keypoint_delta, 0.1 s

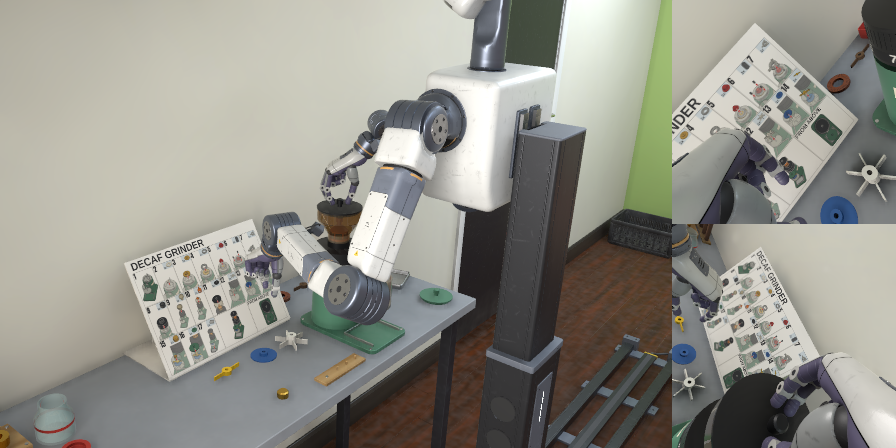R 27 597 1756, 0 100 0, -100 0 0, 27, tips 15 26 124, 25 67 125, 7 68 125, -10 40 58, -22 41 53. L -141 763 1558, 1 100 1, 50 0 -87, 21, tips 15 -22 125, 15 -72 126, 7 -44 74, -10 -40 66, -22 -39 59. Base. Camera 961, 1 36 93, 100 -3 0

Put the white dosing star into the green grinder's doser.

R504476505496500500505500500t500500500i499500500m500500500r500500504l501498505 L525555537499501506494501492t500500500i500500500m500500500r500500500l501500499
